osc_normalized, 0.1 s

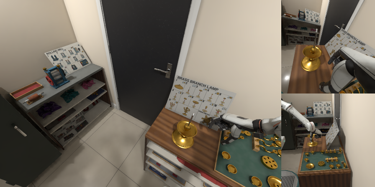R 574 22 933, -19 22 -96, 63 78 5, 55, tips 21 14 177, 21 119 178, 9 62 105, -14 57 94, -30 56 84. Base. Camera 13 201 1591, 63 40 -67, 53 -85 0

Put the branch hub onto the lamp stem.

[-0.002, -0.154, -0.013, 0.003, 0.014, -0.202, 0.19, 0.000, 0.000, 0.000, 0.000, 0.000, 0.000, 0.000, 0.000, 0.000, 0.000, 0.000, 0.000, 0.000, 0.000, 0.000, 0.000, 0.000, 0.000]
